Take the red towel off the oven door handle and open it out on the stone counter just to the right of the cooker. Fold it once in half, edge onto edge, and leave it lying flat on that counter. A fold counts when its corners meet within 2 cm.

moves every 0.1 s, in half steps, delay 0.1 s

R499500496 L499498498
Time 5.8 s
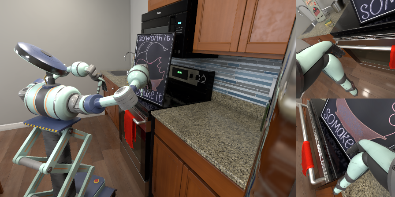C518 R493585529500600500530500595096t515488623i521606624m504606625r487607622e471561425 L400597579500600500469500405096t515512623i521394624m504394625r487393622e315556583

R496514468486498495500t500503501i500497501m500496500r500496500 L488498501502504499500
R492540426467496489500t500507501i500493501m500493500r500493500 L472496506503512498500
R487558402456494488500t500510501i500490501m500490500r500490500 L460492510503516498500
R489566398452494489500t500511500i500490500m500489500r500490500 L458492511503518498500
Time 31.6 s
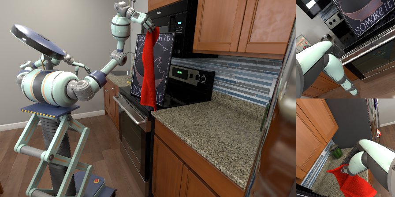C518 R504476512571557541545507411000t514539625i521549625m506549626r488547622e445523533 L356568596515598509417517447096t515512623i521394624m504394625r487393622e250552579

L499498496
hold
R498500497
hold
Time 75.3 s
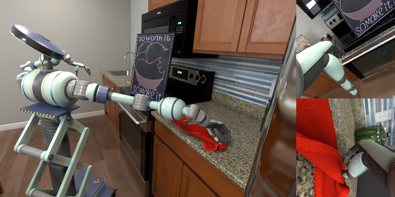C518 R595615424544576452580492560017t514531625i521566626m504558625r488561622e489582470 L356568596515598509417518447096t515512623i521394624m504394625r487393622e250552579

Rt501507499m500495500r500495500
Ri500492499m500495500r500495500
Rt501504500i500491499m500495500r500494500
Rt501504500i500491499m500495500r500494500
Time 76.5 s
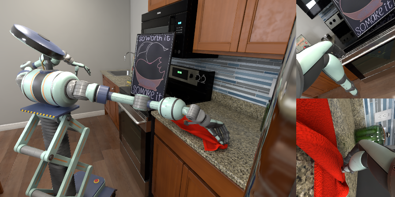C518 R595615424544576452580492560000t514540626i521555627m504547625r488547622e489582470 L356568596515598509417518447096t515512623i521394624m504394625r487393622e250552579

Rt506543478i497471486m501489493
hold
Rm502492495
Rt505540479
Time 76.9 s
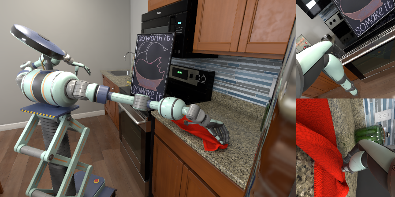C518 R595615423544576452580492559000t515542625i522556627m504544624r488547622e489582470 L356568596515598509417518447096t515512623i521394624m504394625r487393622e250552579

hold
hold
hold
R502506499
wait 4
R502508499
hold
hold
R502496499
R503488500
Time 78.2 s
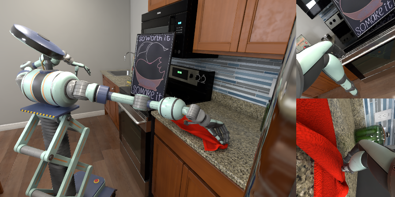C518 R595614424544576452580492560000t515543625i522556627m503543623r488547622e489582470 L356568596515598509417518447096t515512623i521394624m504394625r487393622e250552579

R503480500t505536482i496471487m502494497
R501472504t503528488i497476490m501497498
R500468507t502519493i497481493m501499500
R504466509m501498499
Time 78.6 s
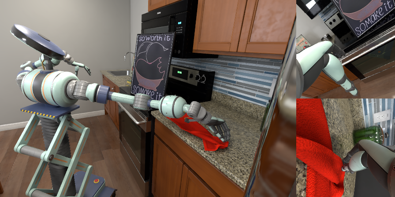C518 R596610425543576452580492560000t514544625i522556627m503544624r488547622e489580471 L356568596515598509417518447096t515512623i521394624m504394625r487393622e250552579

R507464512
R504466512
R502478506
R500492500
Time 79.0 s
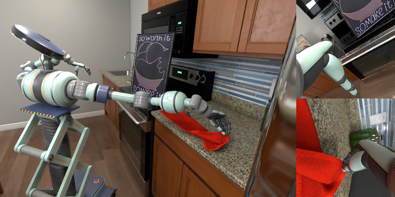C518 R597602428543576452580492560000t513543625i520556627m504545625r488547622e489578471 L356568596515598510417517447096t515512623i521394624m504394625r487393622e250552579

hold
hold
R500496500
R504470515498500497500
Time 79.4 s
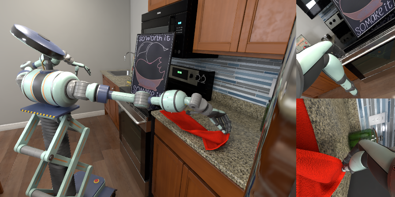C518 R597602428543576452580492560000t513543625i520556627m503545625r488547622e489578471 L356568596515598510417517447096t515512623i521394624m504394625r487393622e250552579

R507444530495498496500
R510434537494496495500
R510434537494494492500t504522491i499480492
R513438535494494492500t504526489i499478491m501495497
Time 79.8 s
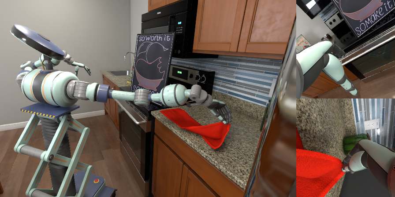C518 R600588436548572450578492562000t513542625i519556627m504545625r488547622e490575474 L356568596515598509417517447096t515512623i521394624m504394625r487393622e250552579

R517442530492494493500t505530487i500476490m501494496e501472514
R522450526491494492500t504527489i501478491m501496497
R524462522492494489500t502517493i499484494m501498499
R516480511494496492500t503519492i498482493m502497499
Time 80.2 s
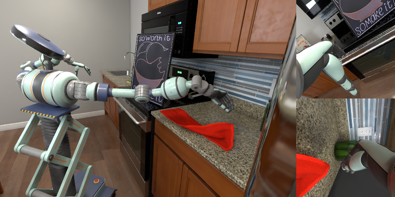C518 R605576443554566448575491566000t515547624i522553626m503545624r488547622e490569474 L356568596515598509417518447096t515512623i521394624m504394625r487393622e250552579

Rt503523489i497480491m502495497
Rt500498500i500497499m500506501r500504500
Rt500497500i502497499
hold
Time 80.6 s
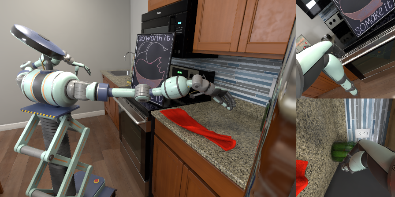C518 R606576443555564447574491567000t516545624i521554627m504547624r488550622e490569473 L356568596515598510417518447096t515512623i521394624m504394625r487393622e250552579

Rt500508497i499491497m500501500
Rt501515494i499489496m500498499
Rt501511496i499492497m500498499
Rt500503498i499496498m500501500
Rt500500499i499497499
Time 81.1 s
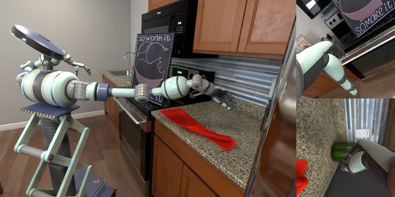C518 R606576443556564447574491567000t515545624i522553626m504549625r488551622e490569473 L356568596515598509417518447096t515512623i521394624m504394625r487393622e250552579

hold
Rt500503499
Rt500498500i501504501m500502501r500499499
Rt499481503i502521503m499513504r501493493
Rt498465503i503536502m499533505r503484474
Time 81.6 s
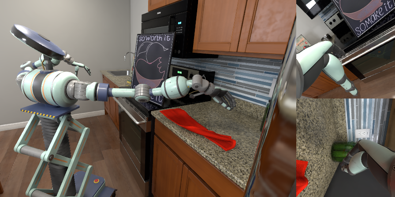C518 R606576443556564447574491567000t515542624i522555627m504551625r488550621e490569473 L356568596515598509417517447096t515512623i521394624m504394625r487393622e250552579

Rt501458501i502545497m502543502r503487456
Rt501461496m503538498r501498455
Ri500519496
Rm501513497
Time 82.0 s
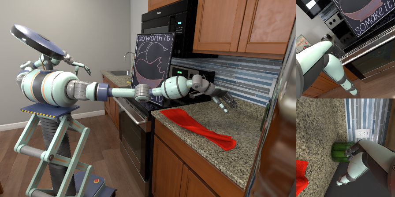C518 R606576443556564447574491567090t515495625i524602625m506597628r491537572e490569473 L356568596515598509417518447096t515512623i521394624m504394625r487393622e250552579

Rt500496499i499502499r500502497
Rr500501499
hold
hold
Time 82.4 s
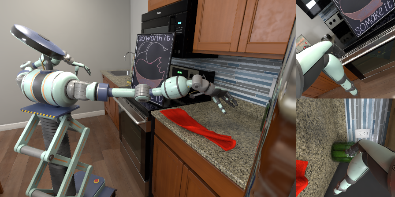C518 R606576443556564447574491567096t515488623i523602625m506606626r490540566e490569473 L356568596515598509417518447096t515512623i521394624m504394625r487393622e250552579

R495504496513508498500t500506502i501501500m500499500
R494508495526516495500t500509502i501498500m500496500
R496512495531518495500t500512501i500494500m500492500
R495512494531518495500t500511500i500491500m500490500
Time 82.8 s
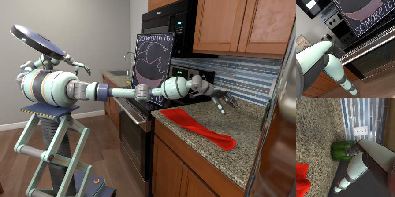C518 R605577443553570452578481559092t515495625i524600626m506603626r490540566e490570475 L356568596515598509417518447096t515512623i521394624m504394625r487393622e250552579

R494512495531520495500t500509499i500491499m500489499
R494512495531520495500t500509500i500490500m500489500
R495510494529520496500t500510500i500490500m500489500
R495510494529520496500t500511500i500489500m500489500
